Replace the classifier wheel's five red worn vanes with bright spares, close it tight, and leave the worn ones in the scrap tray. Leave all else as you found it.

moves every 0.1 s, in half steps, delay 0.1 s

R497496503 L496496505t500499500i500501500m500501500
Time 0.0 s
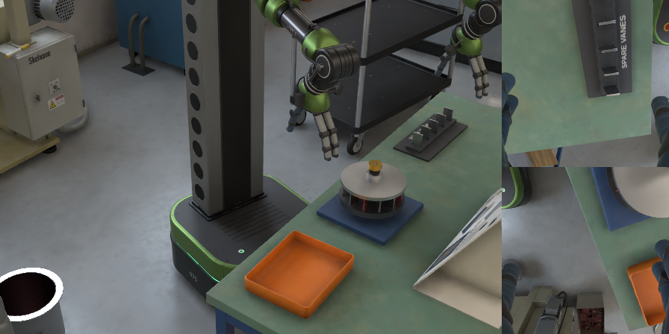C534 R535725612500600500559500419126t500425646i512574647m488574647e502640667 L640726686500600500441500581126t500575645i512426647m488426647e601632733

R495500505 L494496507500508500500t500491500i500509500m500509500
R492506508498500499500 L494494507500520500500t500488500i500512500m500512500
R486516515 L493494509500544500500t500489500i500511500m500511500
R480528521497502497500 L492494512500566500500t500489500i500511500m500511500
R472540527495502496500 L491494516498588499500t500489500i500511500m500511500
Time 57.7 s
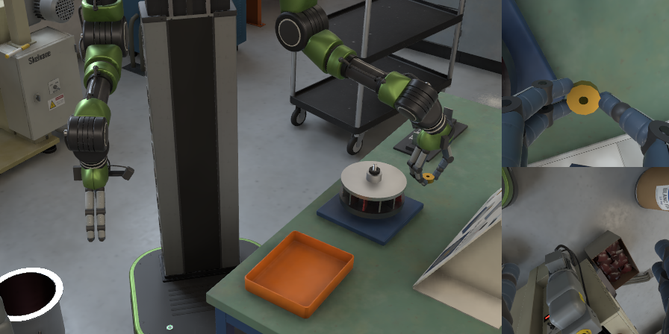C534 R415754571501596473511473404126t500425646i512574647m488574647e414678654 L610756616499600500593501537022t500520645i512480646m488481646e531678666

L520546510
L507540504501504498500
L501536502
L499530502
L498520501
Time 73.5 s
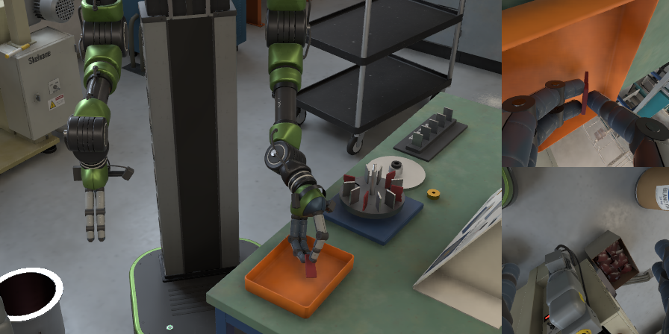C534 R415754571501596473511473404126t500425646i512574647m488574647e414678654 L532760549502571429560443445002t500509645i512490646m488490646e522678666

L501454519
L504446522t500503500
L520434526507494504500
L539428532514488510500t500502500i500499500
L558432539519482516500t500502500
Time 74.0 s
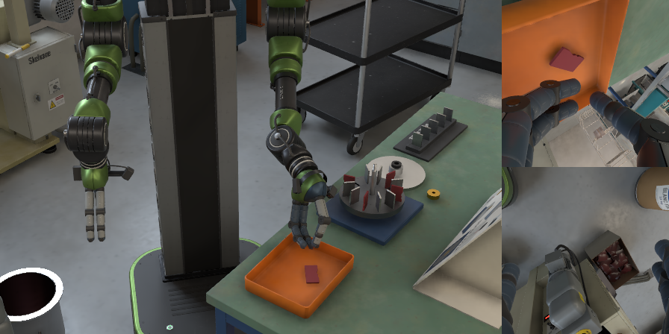C534 R415754571501596473511473404126t500425646i512574647m488574647e414678654 L534749553503572431562445445010t500514645i512487646m488486646e522678679

L570448546524478519500
L581462554527474522500
L594472564533468524500
L604480573539464525500
L611490579541460524500
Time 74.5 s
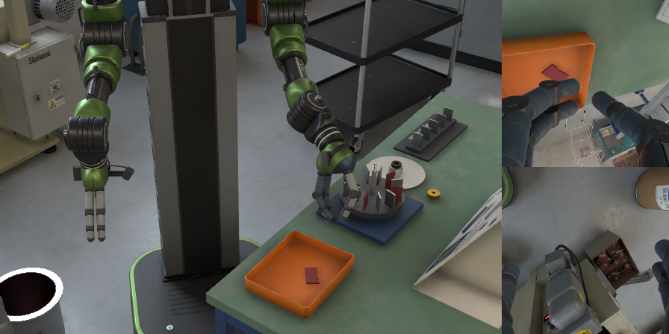C534 R415754571501596473511473404126t500425646i512574647m488574647e414678654 L549740562503583444577463449012t500515645i512486646m488486646e520678685

L614496582541458524500
L613500585540454519500
L612500589539452517500
L606502598537450515500
L600502604534448513500
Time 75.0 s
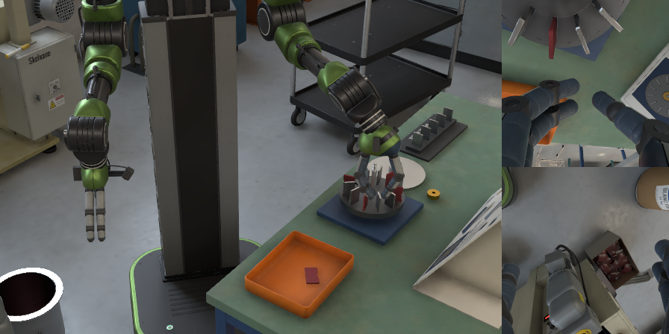C534 R415754571501596473511473404126t500425646i512574647m488574647e414678654 L576739582501596473596492473012t500515645i512486646m488486646e520678678

L591502613530448510500
L585502619525446509500
L577502625521446506500
L567504631517448505500
L558502634513448504500
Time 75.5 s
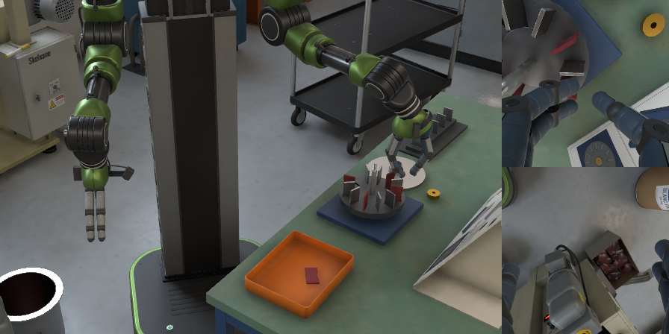C534 R415754571501596473511473404126t500425646i512574647m488574647e414678654 L594740607499600491599502510012t500515645i512486646m488486646e521678675

L551504639509450505500
L543504643507450504500
L535504645503450505500
L532504646501452504500
L530506645501452504500
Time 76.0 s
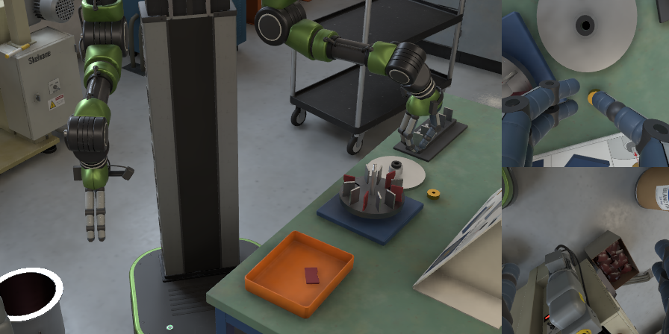C534 R415754571501596473511473404126t500425646i512574647m488574647e414678654 L604741634497600495591505542012t500515645i512486646m488486646e518678677

L528510647501452504500
L527518642503452505500
L524530631503456505500
L521540610503464503500
L514544577502476501500
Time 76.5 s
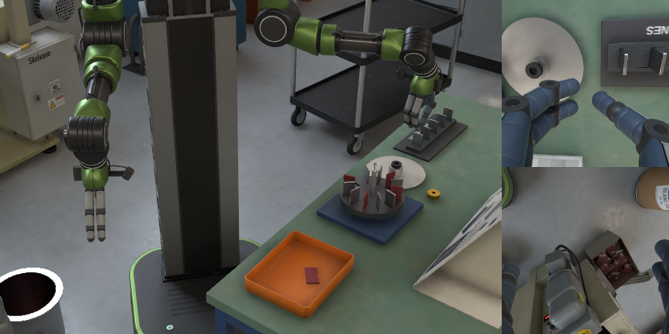C534 R415754571501596473511473404126t500425646i512574647m488574647e414678654 L610743663494600492571509570012t500515645i512486646m488486646e517678675

L509538544502486501500
L503524519
hold
hold
hold
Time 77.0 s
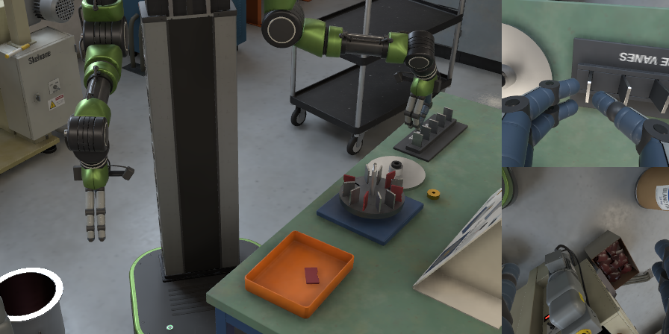C534 R415754571501596473511473404126t500425646i512574647m488574647e414678654 L612750673494600492562510578012t500515645i512486646m488486646e520678675

hold
hold
L497500503
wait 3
L501508498
L505518497
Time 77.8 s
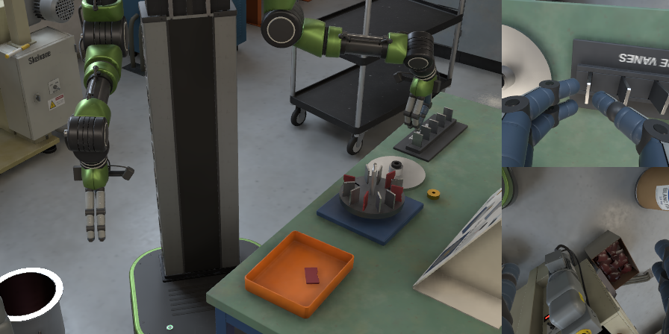C534 R415754571501596473511473404126t500425646i512574647m488574647e414678654 L612750673494600493562509578012t500515645i512486646m488486646e520678675

L507530496500502500500
L509534496
L507534498
L502528499t500496500i500504500m500503500
L499518502t500495500i500505500m500504500
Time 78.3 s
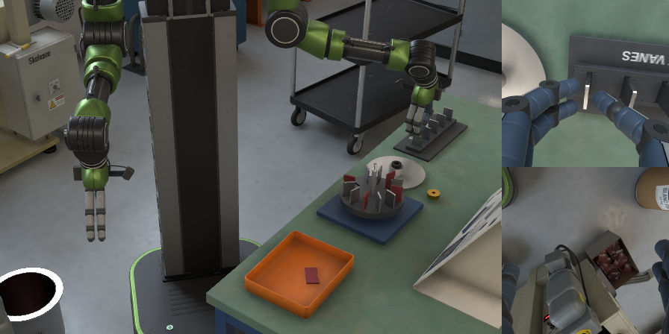C534 R415754571501596473511473404126t500425646i512574647m488574647e414678654 L613756673494600493563509577012t500515645i512486646m488486646e523678674

hold
Lt500495500i500505500m500504500
Lt500495500i500505500m500504500
Lt500495500i500505500m500504500
L498496499t500497499i500502499m500501500
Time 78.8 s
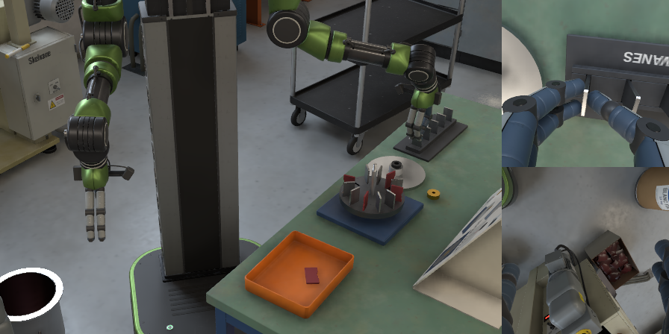C534 R415754571501596473511473404126t500425646i512574647m488574647e414678654 L614759673494600493563509577002t500510646i512491647m488490647e523678674

L498486499t500492495i500507496m500506497
L498472499t500486492i500511494m500510495
L496458499t500485492i500513494m500512494
L491450493500502500500
L475448472500504500500
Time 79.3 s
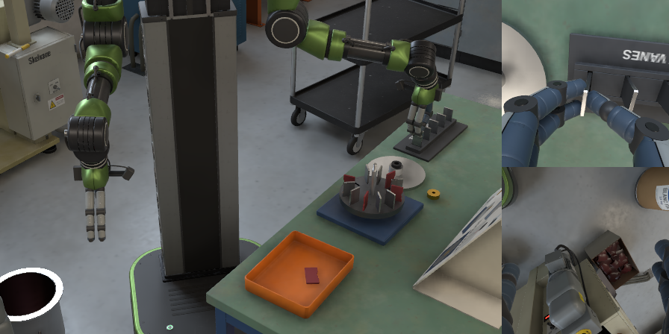C534 R415754571501596473511473404126t500425646i512574647m488574647e414678654 L613755672494600493563509577000t500508645i512492646m488492646e522678674

L454450448500508500500
L432456423500510500500
L418462407500512500500
L410466398499514502500
L407466393498514501500
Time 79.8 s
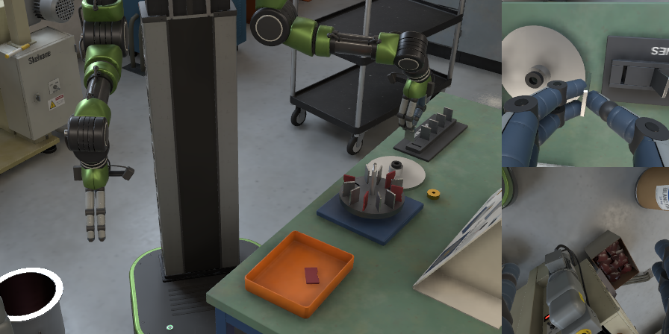C534 R415754571501596473511473404126t500425646i512574647m488574647e414678654 L603745660494600494567508574000t500508645i512493646m488492646e513678677

L407468393498514501500
L409468394498514501500
L409468394498516501500
L409468394499516502500
L411470396499514502500
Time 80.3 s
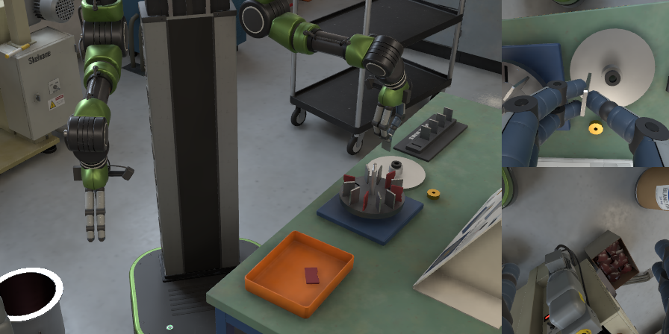C534 R415754571501596473511473404126t500425646i512574647m488574647e414678654 L584738637494600495575508566000t500508645i512493646m488492646e509677685

L417474402499512502500
L431484421498510501500
L448496440498508501500
L470516467
L487534486
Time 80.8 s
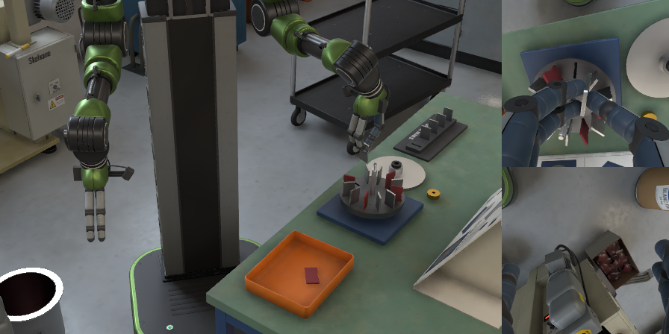C534 R415754571501596473511473404126t500425646i512574647m488574647e414678654 L567733618494600495580507559000t500508645i512493646m488492646e516678686

L497542497
L500542500
L500528500
hold
hold
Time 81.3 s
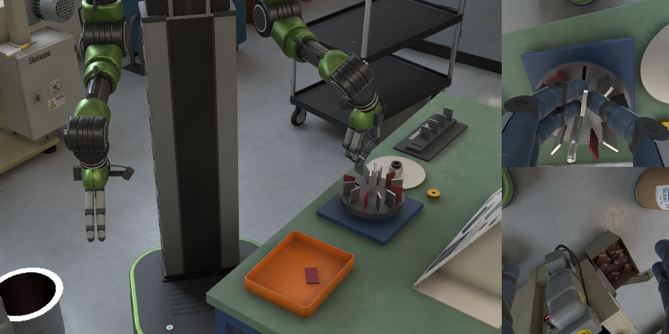C534 R415754571501596473511473404126t500425646i512574647m488574647e414678654 L566741616493600495581508559000t500508645i512493646m488492646e516678685

hold
hold
L498500501499500502500
L494502498497498503500
L493506496
L493508496497496503500
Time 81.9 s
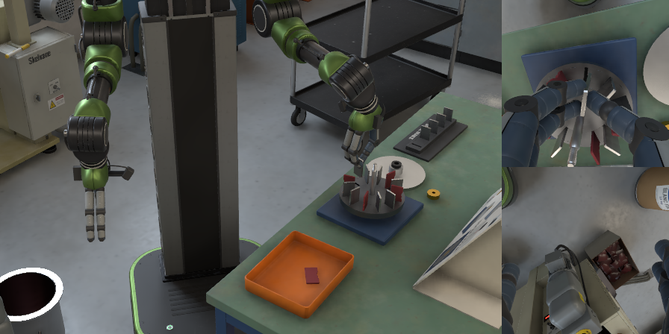C534 R415754571501596473511473404126t500425646i512574647m488574647e414678654 L565742615492599494580510559000t500508645i512493646m488492646e516678685

L494510498
L496512499
L498512501
L499514502
L499512502
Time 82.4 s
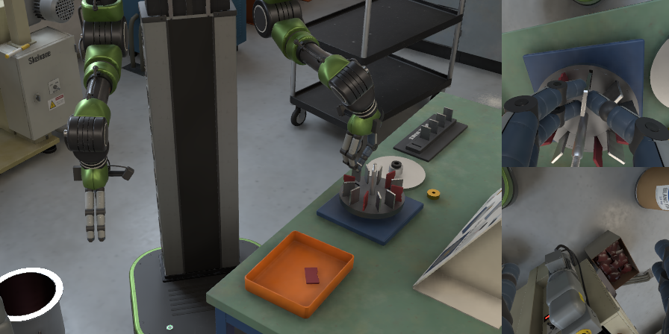C534 R415754571501596473511473404126t500425646i512574647m488574647e414678654 L564745615491599493579511560000t500508645i512493646m488492646e517678684

L499514502
L499514502
L499514502
L499512502
L499512502
